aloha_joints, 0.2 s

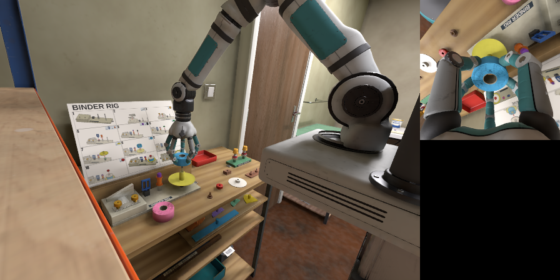R joints -16 35 108 0 37 17, 548 144 147, 0 0 -100, 100 -1 0, 65, tips 0 -39 147, 38 -12 146, 24 33 146, -24 33 146, -38 -12 146. Torso joints 784. Base. Camera -32 563 458, 68 -66 -31, -68 -73 7
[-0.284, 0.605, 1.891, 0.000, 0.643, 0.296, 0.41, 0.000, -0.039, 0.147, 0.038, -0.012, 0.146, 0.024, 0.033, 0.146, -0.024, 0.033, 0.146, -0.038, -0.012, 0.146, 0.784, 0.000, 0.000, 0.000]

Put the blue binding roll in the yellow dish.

[-0.282, 0.627, 1.891, 0.000, 0.623, 0.294, 0.31, 0.000, -0.025, 0.142, 0.021, -0.007, 0.141, 0.012, 0.017, 0.140, -0.012, 0.017, 0.140, -0.021, -0.007, 0.141, 0.784, 0.000, 0.000, 0.000]
